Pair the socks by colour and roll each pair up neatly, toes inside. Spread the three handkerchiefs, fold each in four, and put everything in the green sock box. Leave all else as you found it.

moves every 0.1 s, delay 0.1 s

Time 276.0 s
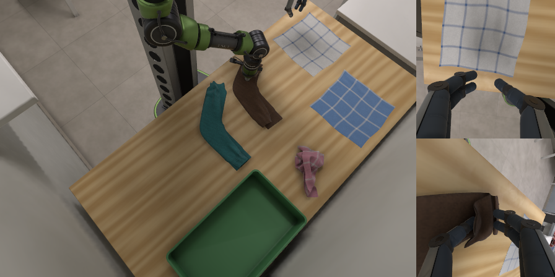C571 R549734415516580558522440577026t500478646i512522647m488521646e470636382 L596712472519598491428508431030t500524645i512477646m488477646e516635476

R498498497514500496500
R499498497512500496500
R499498498509500497500
R499499499
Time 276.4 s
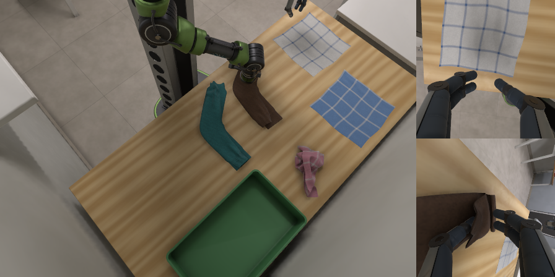C571 R549733414520567571518426564026t500478646i512522647m488521646e468636383 L596712472519598491428508431030t500524645i512477646m488477646e516635476

R499499500502500499500
hold
hold
hold
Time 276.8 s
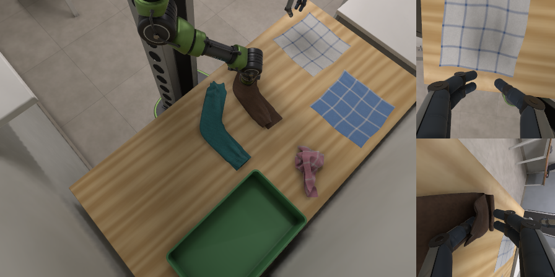C571 R549733414521565573517424562026t500478646i512522647m488521646e468636383 L596712472519598491428508431030t500524645i512477646m488477646e516635476

R499499498498500501500t500496500i500503500m500504501
R498498496495500502500t500494500i500505500m500506501
R497496494491500503500m500506500
R497495493487500503500
R497494494485500504500
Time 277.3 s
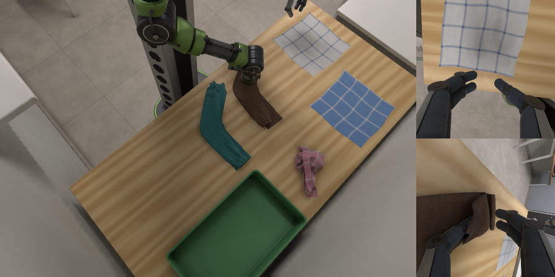C571 R548732412519571568520430569037t500473646i512526647m488527647e467636383 L596712472519598491428508431030t500524645i512477646m488477646e516635476

R498493497483500505500
R499492500483500505500
R501492503482500505500
R501492504482500504500
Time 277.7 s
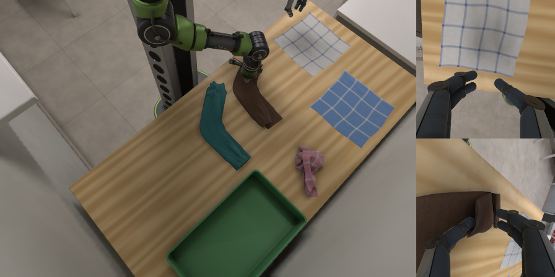C571 R548730411514584552523446581038t500472646i512526647m488527647e468636382 L596712472519598491428508431030t500524645i512477646m488477646e516635476

R501492505482500505500
R501492506482500505500
R502493507483500505500
R502496509483500505500
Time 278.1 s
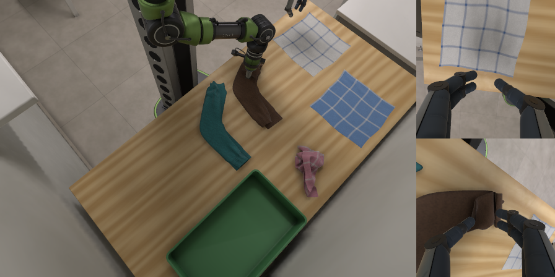C571 R548728412510593535526464590038t500472646i512526647m488527647e472636382 L596712472519598491428508431030t500524645i512477646m488477646e516635476

R502498510483500505500
R503500513482500505500
R503501515482500505500
R504503518483500505500
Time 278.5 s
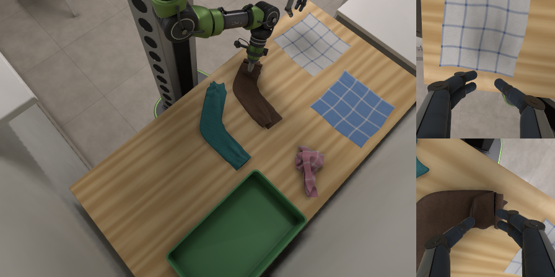C571 R550728416504599512528487595038t500472646i512526647m488527647e483636388 L596712472519598491428508431030t500524645i512477646m488477646e516635476

R504504520485500504500
R503505518487500504500
R502504514490500503500
R501502509
